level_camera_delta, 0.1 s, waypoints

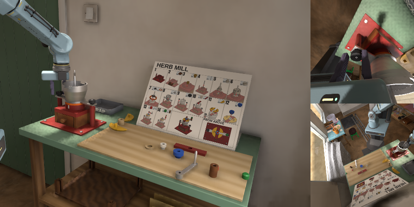R -377 307 1049, 0 100 0, 93 0 37, 33. Base. Camera 429, 2 30 95, 100 -7 0

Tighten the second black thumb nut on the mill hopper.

R501499501500490500502 B500500500
